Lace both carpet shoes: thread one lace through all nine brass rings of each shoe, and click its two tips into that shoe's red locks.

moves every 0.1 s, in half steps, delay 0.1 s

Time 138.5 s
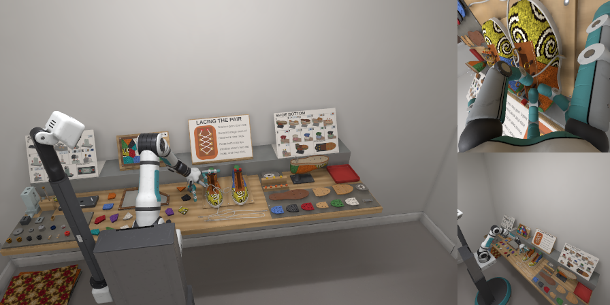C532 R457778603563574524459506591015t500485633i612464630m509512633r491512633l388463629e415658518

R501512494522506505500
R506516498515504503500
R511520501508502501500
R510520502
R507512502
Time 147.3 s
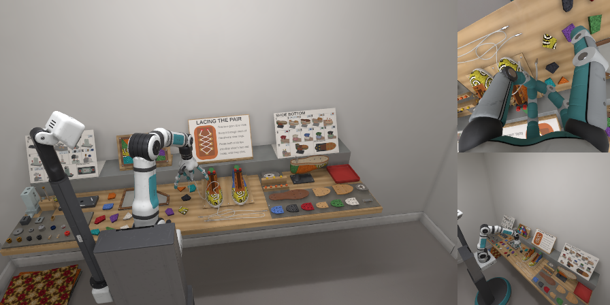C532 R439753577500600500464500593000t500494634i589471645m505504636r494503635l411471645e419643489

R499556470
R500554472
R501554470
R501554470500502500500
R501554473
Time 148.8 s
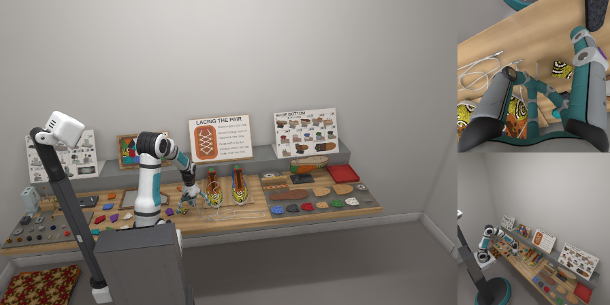C532 R440785566500600500466500594000t500494634i589471645m505504636r494503635l411471645e422647499

hold
hold
hold
hold
hold
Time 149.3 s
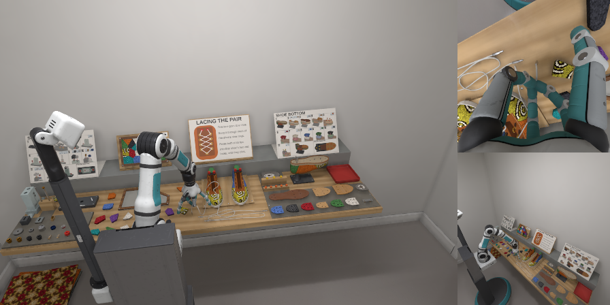C532 R440785566500600500466500594000t500494634i589471645m505504636r494503635l411471645e423647499

R506506501
R513514503
R517516504
R521514506
R524512506
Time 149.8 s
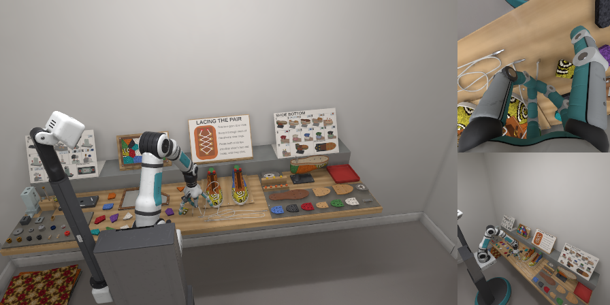C532 R443788567500600500465500594000t500494634i589471645m505504636r494503635l411471645e424649502

R526512510
R526512510
R526512507
R525510508
R521508506l499500500
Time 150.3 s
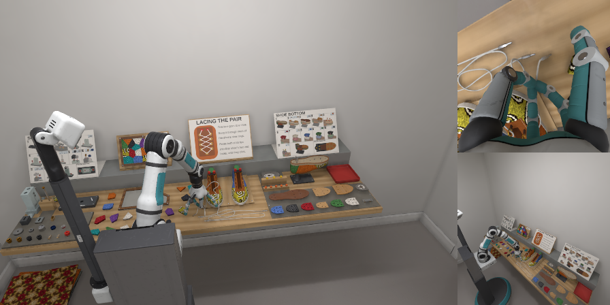C532 R450792570499600500465500594000t500494634i589471645m505504636r494503635l411471645e428652507

R513504503t500504494i506498497m495497494r505498495l494498497
Rt500493498i515495491m503508499r498508499l484495491
Rt500486498i515495491m506513498r495511497l482494489
Rt500486500i513496491m508514501r493513499l485495489
Rt500491500i511496491m505508498l490497491
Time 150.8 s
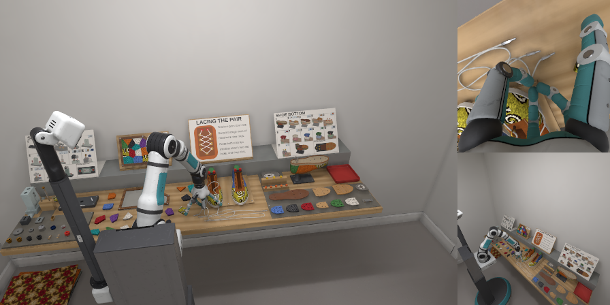C532 R452792571500600500466500594019t500481632i605466636m510514634r490513632l393465634e429653508

Rt500497500i508497493m502503499
Rr499501500
Rl498499499
R500486497
R502472499
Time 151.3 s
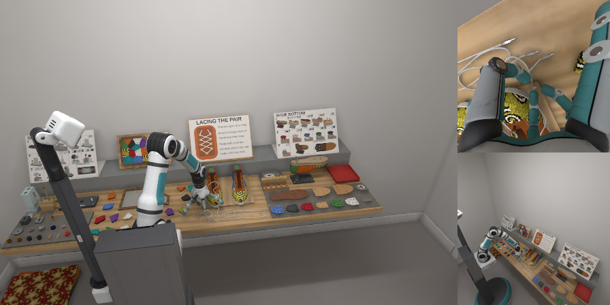C532 R452791571500600500466500594027t500478632i612463629m512517633r487517633l386463628e429652507

R503460503500502500500
R505452512500504500500
R510448525500508500500
R516446538500512500500
R520444546500514500500
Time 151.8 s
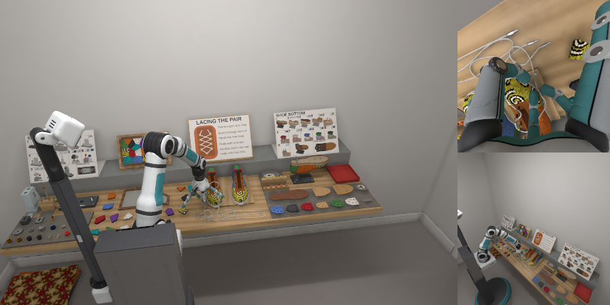C532 R454779576500600500471500596027t500478632i612463629m512517633r487517633l387463629e428650503

R521444547500514500500
R521444547500514500500
R520446546500514500500
R519448542500514500500
R516454538500514500500
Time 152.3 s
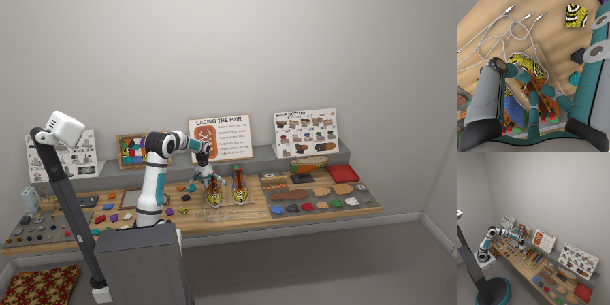C532 R459766588500600500483500598027t500478632i612463629m512517633r487517633l387463629e429651505

R513464531500510500500
R509474521500506500500
R505486509
hold
hold
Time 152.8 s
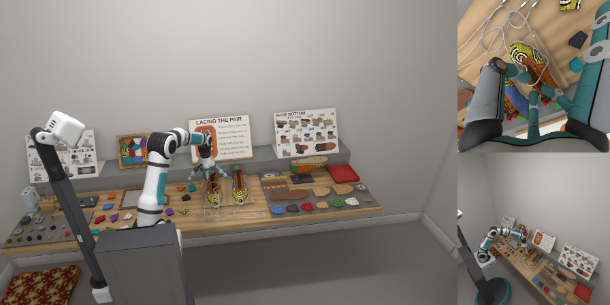C532 R462759594500600499489501599027t500478632i612463629m512517633r487517633l387463629e430653508

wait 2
R504504502511498501500t500503500m498497500r502497500
R505510506521496503500t500505500m497496500r503496500
R509514511531494506500m497496500r503496500
R513518515539492507500t500501499m499499499r501499499
R513520515539492507500t500503498i498501502m498497498r502497498l502501501
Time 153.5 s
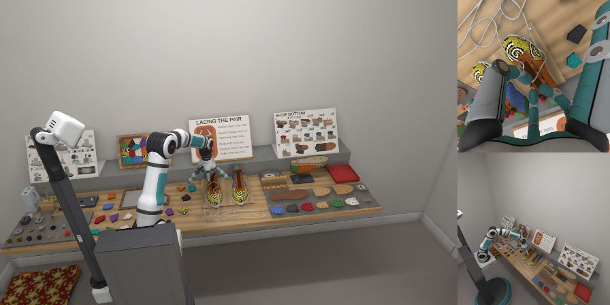C532 R462761596497599513487487598018t500483632i612463629m510514633r490514633l387463629e430651505

R510518512536492506500t500500501i501500500m500499500r501500500l501500500
R508512509529494504500t500502499i499501501m499498499r502498499l501500501
R508510506523496502500t500504498i495502504m498497498r503497498l503501503
R506512508525494502500t500501501i500500499m500500501r500500501l499500499
R508514509528494503500
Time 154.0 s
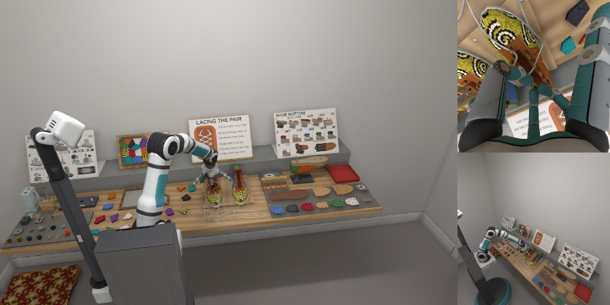C532 R465766601491590543481456588011t500486630i607465635m508511631r493511631l390464631e433650501

R510516510531494503500t500498502i508497492
R509516511533492502500
R509516511533494502500
R508516509525496502500i504499496
R505516506518496500500
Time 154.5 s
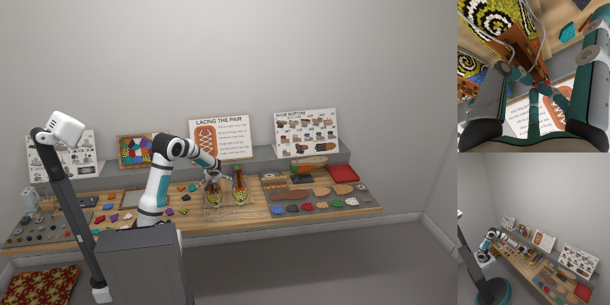C532 R467770605487576563478436573014t500485633i610464632m509512633r491512633l387464629e437652502

R504518507
R499522508504500499500
R498520510
R498516507
R498512504
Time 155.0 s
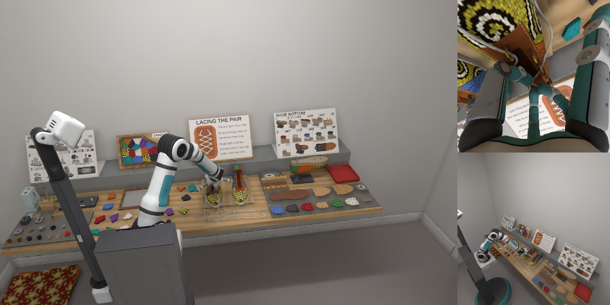C532 R468776608486571569477430567014t500484633i610464632m509512633r491512633l387464629e441656507

R497510503t500501500i503499497m499499500r500499500
R497504503t500505500m497496500r503496500
R498500501
Rt500505500m497496500r503496500
Rt500505500m496495500r503495500
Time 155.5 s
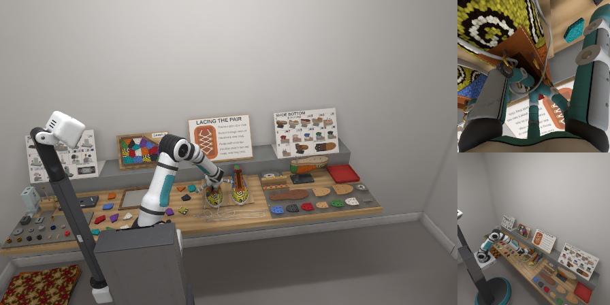C532 R468778609486571569477430567007t500489633i609465632m507509633r493509633l387464629e441657508

Rt500505500m496495501r504495501
Rt500505500m495494501r505494501
R502494496t500505500m494494499r506494499
R501488494t500506499m493494497r506494497
R501484492t500503498m495497497r504496497
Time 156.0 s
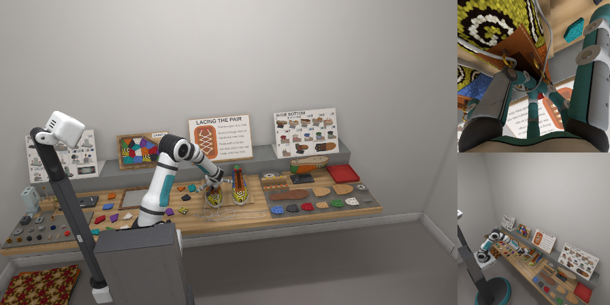C532 R468777609486571569477430567000t500494635i610465632m506504638r494505638l387464629e441656508

R501482486t500505495i502499498m493495494r506495495l501500502
R500486482i499500501r506494494l504501504
R501490479t500506495i497501503l506502505
R501494479t500506495i496501503m493495494l506502505
R499500477i495502504r507494494l506502505
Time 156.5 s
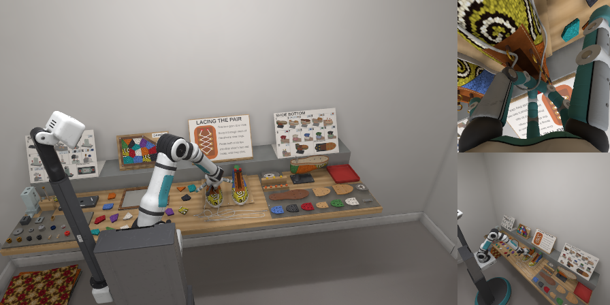C532 R468774605486571569477430567000t500494635i607465634m506504638r494504637l392465633e440654504

R499504477i496501503l506502505
R499506477i495502504l506502504
R499508483i495502503l506502504
R500510487m493494494l506502504
R498508491t500507494i497501502l507502504
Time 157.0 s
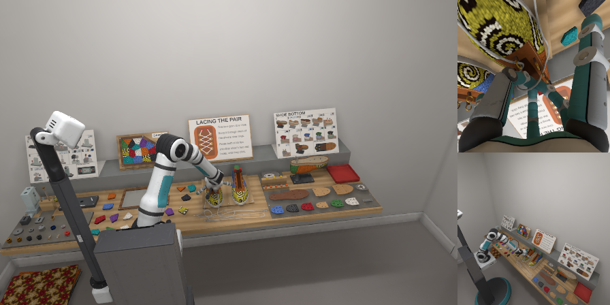C532 R468776600486571569477430567000t500494635i599468640m506504638r494504637l400468639e440653503

Ri495502503m492494493l507502504
R499502496t500507494i494502503r508493493l506502503
Rt500508493i496501502m492493492r508493492l505502503
Ri497501502m491492492r508492492
Rt500509492i496501502m491492491r509492491
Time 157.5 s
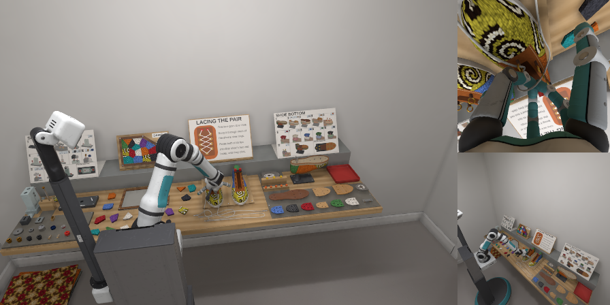C532 R468777599486571569477430567000t500494634i593470643m506504637r494504637l409471644e440653503

Ri497501501
Ri499500500
Ri499500500
R499500496496500501500
R501498494489500499500
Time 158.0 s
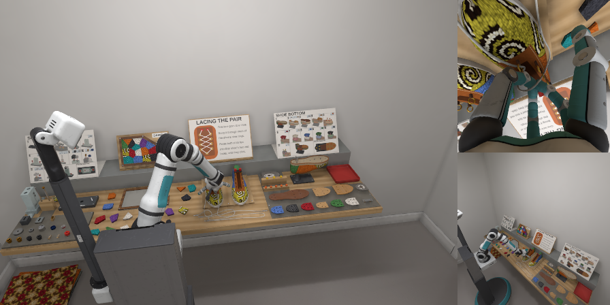C532 R468777599486572568477431568000t500495634i590471645m506504637r494504637l411471645e440653503

R501496492485500497500
R502494493485502497500t500508493m491493492r508492492
R501494494485502497500t500506495i499500500m493494494r507494494
R503494495482502497500t500505496i502500499m493495495r506495495l499499499
R503494495483500498500i504499498l497499498
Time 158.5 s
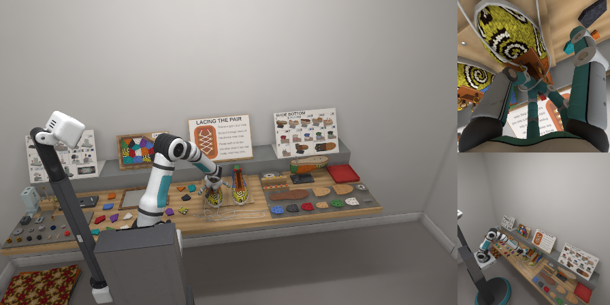C532 R468777598488580558476441577000t500494635i589471645m506504637r494504637l411471645e438652502

R503496495485500497500i505499498l496499498
R501500494485500497500i504499498l496499498
R501500494486502496500i503499499l497499498
R502502493487502497500i502499499
R503500495487500497500
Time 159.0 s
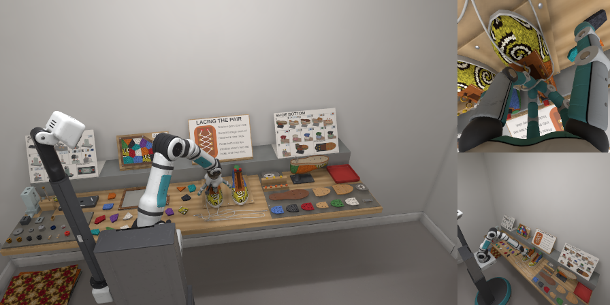C532 R469777596490589546475454585000t500494635i595469642m506504638r494504637l406470642e437652503

R503500495485500497500
R501502494487500497500m493495494l499500500
R499500496492500499500t500503496i503499498m495498495r504497495l496499498
Rt500496497i511496493m499504495r500504497l490497494
R500498497t500490499i515495490m504511499r496508496l487496491
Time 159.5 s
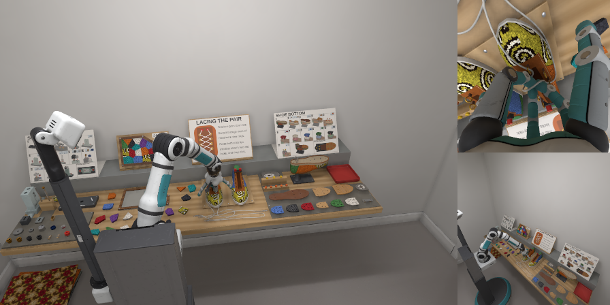C532 R469777595492593537475462589000t500493633i599468640m507505636r494505636l401468640e436653505

Rt500490500i512496491m503509497r496509498l488496491
Rt500493500i507498494m503506498r497506498l491497492
hold
Ri503499497
hold
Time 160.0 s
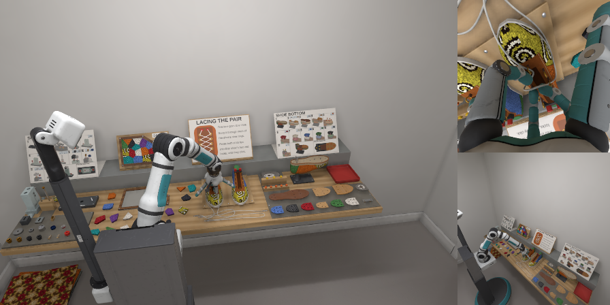C532 R469777595492592537475462589018t500483632i612464630m510513633r490513633l388464629e437653505

R501490494
R501480492
R501474489
R500472484499502498500
R493474479493504498500
R481476474487506500500
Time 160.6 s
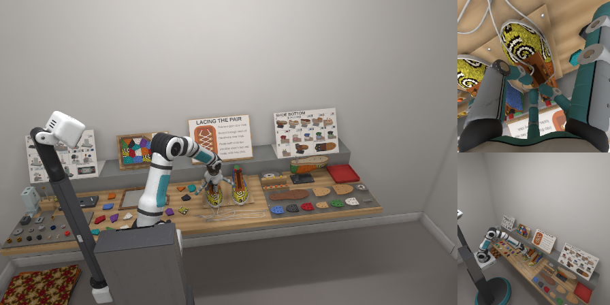C532 R470772593493593536476463590018t500483632i611464631m510514633r490513633l388464629e434650500

R469478469482510500500
R461478462475514498500
R460478461473514496500
R464478463475512498500
R470482470480510498500
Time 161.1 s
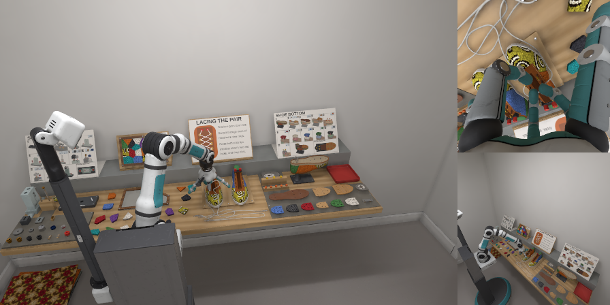C532 R462767585497598520484479596018t500483632i611464631m510514633r490513633l388464629e429647496

R479486478485508497500
R489492486
hold
hold
hold
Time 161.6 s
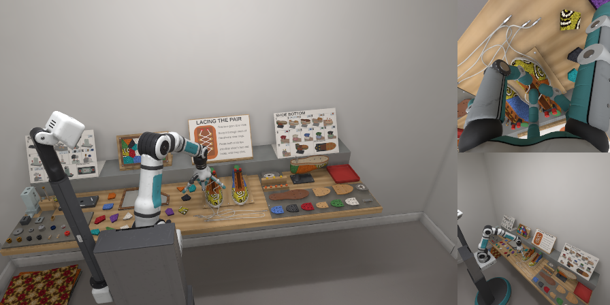C532 R457764580499600509489491599018t500483632i611464631m510514633r490513633l388464629e426646495

hold
R499496496t500503500m498498500r502498500
R496494493t500502499i501500499m499499499r501499499l500500501
R494506487497500500500t500501500i502499498m499499500r501499500l500499500
R490524482t500501499m499499499r501499499
R489542478497500500500t500503498i500500499m498497498r502497498l503501503
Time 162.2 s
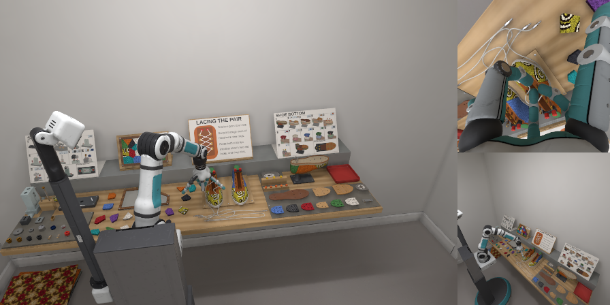C532 R455767577499600508489492599014t500485632i612464630m509512632r491512632l388463629e425646495

R487552475494500499500t500501500i501500499m500499500r500499500l500501500
R487550475t500502499i499500500m499498499r501499499l502501502
R488540479497500500500t500499502i504499496m501501502r499501502l499500499
R492528484i504499496m500501501
R493524485497500500500i502499498
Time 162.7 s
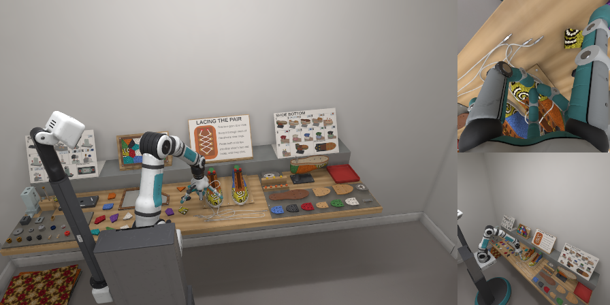C532 R452778572499600505489495599012t500486632i610464632m508511632r492511632l388464630e426647498

R492530484i502499498
R488542479497500500500
R485554473496500498500i504499496
R483562470494500499500
R487560475
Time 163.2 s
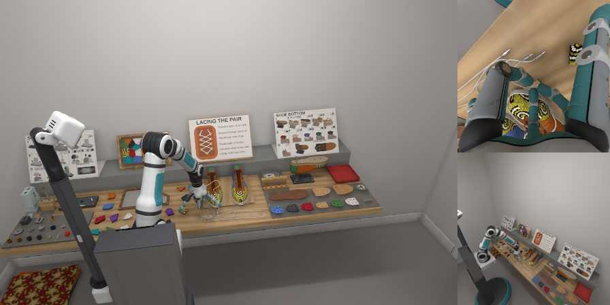C532 R449791566500600501489499599012t500486633i609464632m508512632r491511633l388464630e427650504

R492554484
R495542491
R499528496500500500500
R500514497
hold
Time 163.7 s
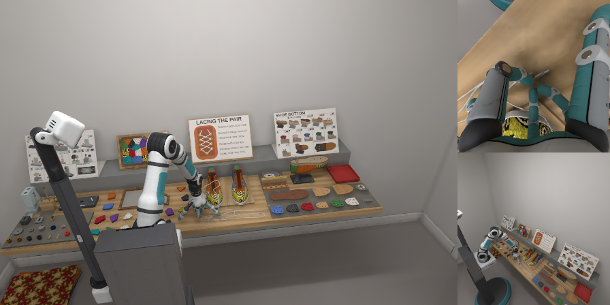C532 R447801564500600500489500599012t500486633i609464632m508512632r491511633l388464630e429654510

hold
hold
hold
R490502498
R479506497498500501500
R478510495
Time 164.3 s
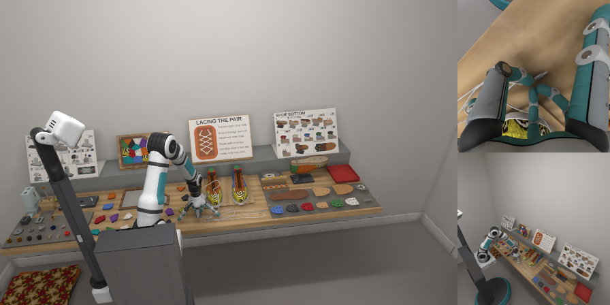C532 R445802564499600500489500599012t500486633i610464632m508512632r491511633l388464630e428655511

R485512497
R490512498
R496512498
R500508497
Rr500501500
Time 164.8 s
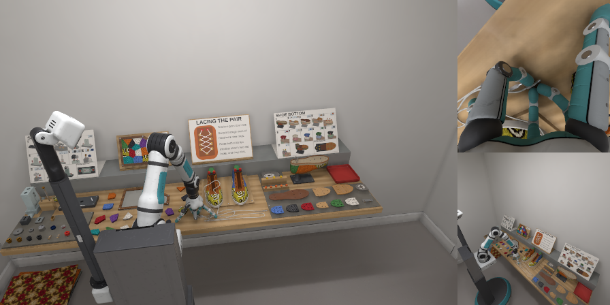C532 R443805564499600500489500599012t500486632i610464632m508511632r492511632l388464630e428656513

Rt500501500m499499500r501499500
Rt500505500m498496500r503497500
hold
Rt500504501m498497501r503497501
Rt500499501r503497501
Rt500501499i503499497m499500499r500500499
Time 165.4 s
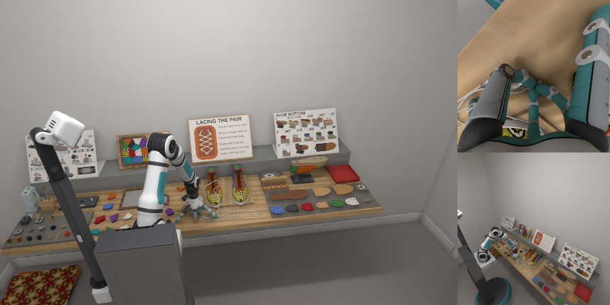C532 R443805564499600500489500599005t500491633i610464632m507508633r493508633l388464630e428656513

Rt500503497i502499498m498499497r501499497l502501502
Rt500504497i499500501r502499497l506502505
R502500496i497501503
R502492496t500502499i496501503m498498499r502498499l506502505
R500482497i496501503l506502505
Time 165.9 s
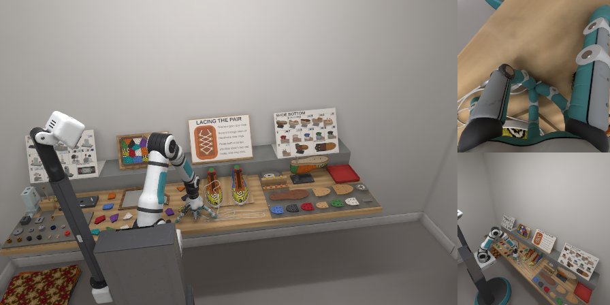C532 R443805564499600500489500599005t500491631i608465633m507508632r493509632l391465632e428656513

R500476497i497501502l506502505
R500474497i496502503l506502504
R502474499i496502503l506502504
R500478500i495502503l505501503
R500486500l504501502
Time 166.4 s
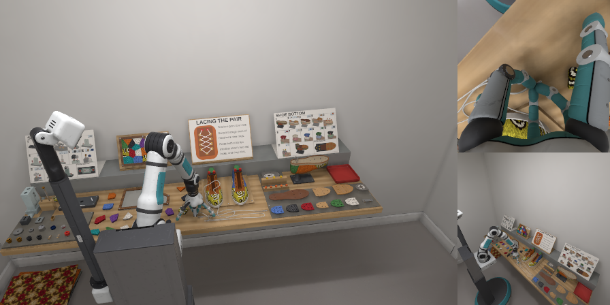C532 R443799564499600499489500599004t500491632i601467639m507508632r493509632l400468640e427653508

Ri497501502
Ri497501501
hold
R500496497i499500500
R502484499i502499499l498499499
R501468502i504499498l497499498
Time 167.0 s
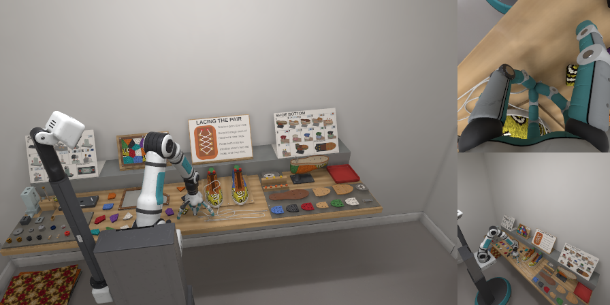C532 R443798564499600499489501599004t500491632i596469641m507508632r493509632l404469641e426652508

R502450509500508500500i504499498l496499498
R503436519500516500500l497499498
R501426533500524500500i502499499
R502422543500530500500l499499499
R504420546499534498500
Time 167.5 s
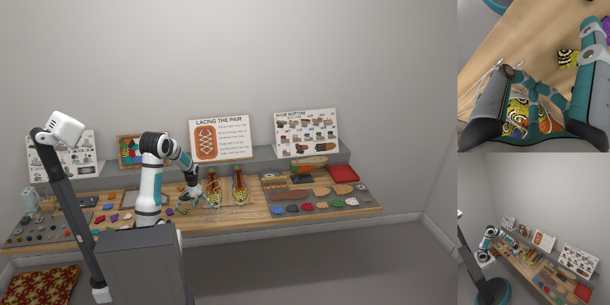C532 R443782569499600500503500600004t500491632i601467639m507508632r493509632l400467639e423648500

R504416546500534497500
R503414541506538495500l499500500
R502410537512540493500
R502406534517544489500
R501402533521548488500
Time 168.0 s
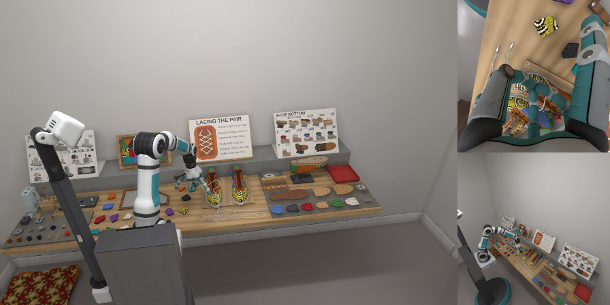C532 R444759581504600505537494593004t500491632i601467639m507508632r493509632l398467638e420644492

R500402531525550487500
R500400531528550487500
R500400531529552489500
R503402532532554492500
R504402533536556493500
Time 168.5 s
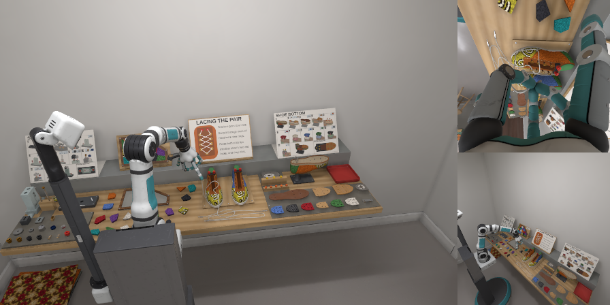C532 R444735590520596521570471565004t500491632i601467639m507508632r493509632l398467638e416641482

R505404535540558492500
R505404537545560494500
R505404537548562499500
R508408538554562502500
R508412538557560502500
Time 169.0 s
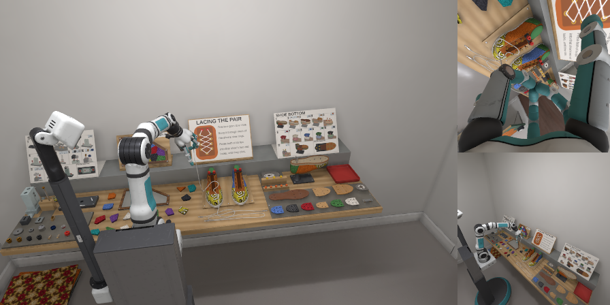C532 R446706601543581540589453498004t500491632i601467639m507508632r493509632l398467638e413640476

R507418536554554505500
R504428530549546506500
R503442519532530504500
R501454507517514502500
R498460504
